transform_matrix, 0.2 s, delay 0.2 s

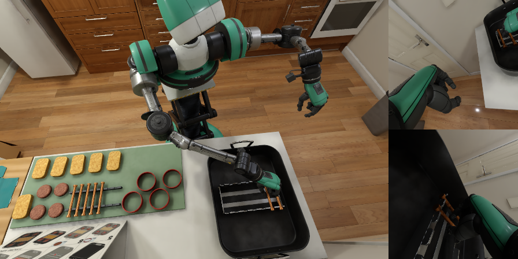R 681 93 46, 48 -4 -88, 28 95 11, 6, tips 15 31 125, 15 62 125, 7 43 70, -10 40 64, -22 40 57. L 467 350 202, 0 0 -100, -98 -18 0, 10, tips 15 -29 124, 15 -64 125, 7 -44 74, -10 -40 66, -21 -39 59. Base. Camera 731 -235 846, -48 17 -86, 37 93 -2
right matrix: -0.833 0.282 0.475 0.681 0.301 0.953 -0.037 0.093 -0.463 0.113 -0.879 0.046; gripper: 0.006; thumb: 0.015 0.031 0.125; index: 0.015 0.062 0.125; middle: 0.007 0.043 0.070; ring: -0.010 0.040 0.064; little: -0.022 0.040 0.057
left matrix: 0.176 -0.984 0.001 0.467 -0.984 -0.176 0.002 0.350 -0.002 -0.001 -1.000 0.202; gripper: 0.010; thumb: 0.015 -0.029 0.124; index: 0.015 -0.064 0.125; middle: 0.007 -0.044 0.074; ring: -0.010 -0.040 0.066; little: -0.021 -0.039 0.059
base: 0.000 0.000 0.000

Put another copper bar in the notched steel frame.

right matrix: -0.833 0.282 0.475 0.681 0.301 0.953 -0.037 0.093 -0.463 0.113 -0.879 0.053; gripper: 0.007; middle: 0.006 0.043 0.074; ring: -0.010 0.040 0.066; little: -0.021 0.040 0.059
left matrix: 0.176 -0.984 0.001 0.467 -0.984 -0.176 0.002 0.350 -0.002 -0.002 -1.000 0.202; index: 0.016 -0.064 0.125; middle: 0.006 -0.043 0.073
